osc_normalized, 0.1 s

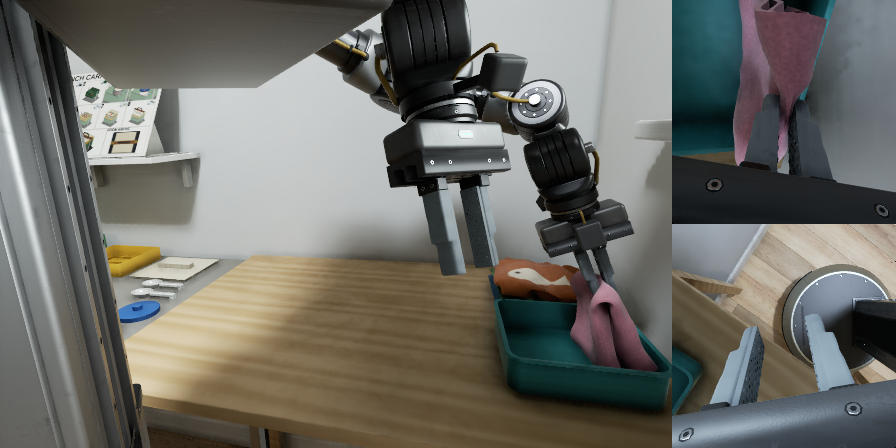R 248 -104 271, 0 -34 -94, -99 -16 6, 34. L 591 -8 139, 29 -23 -93, 73 -58 37, 9. Base. Camera 16 -365 388, 36 90 -24, 92 -38 -5

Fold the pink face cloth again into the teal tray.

[0.000, 0.000, 0.000, 0.000, 0.000, 0.000, 0.39, -0.011, 0.013, -0.033, 0.000, 0.000, 0.000, 0.88, 0.000, 0.000, 0.000]
